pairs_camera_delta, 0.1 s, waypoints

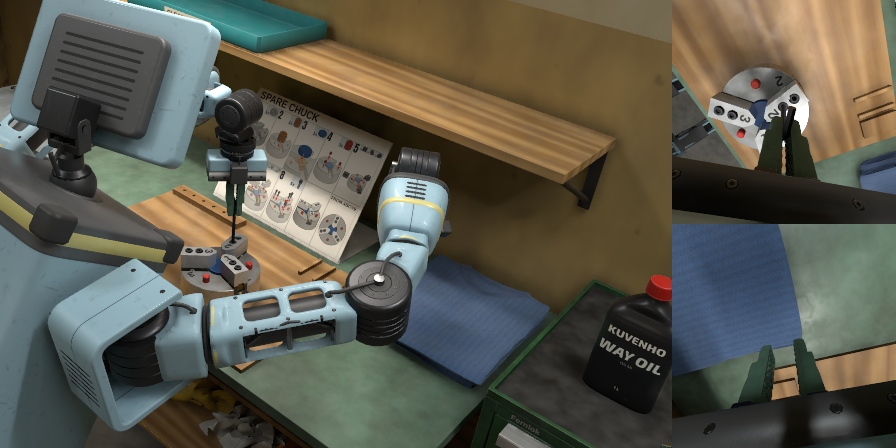R 120 84 1344, -11 86 50, -65 32 -69, 22. L -203 -31 1422, -11 86 50, 96 -2 26, 6. Base. Camera 893, 11 -86 -50

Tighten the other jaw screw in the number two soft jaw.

R: position x=+0 y=+0 z=-1 rotation rx=+0.4 ry=+0.0 rz=+0.2 | L: position x=+0 y=+0 z=+0 rotation rx=+0.0 ry=-0.2 rz=-0.1 grip=-6 | base forward=+0 left=+0 turn_left=+0.0
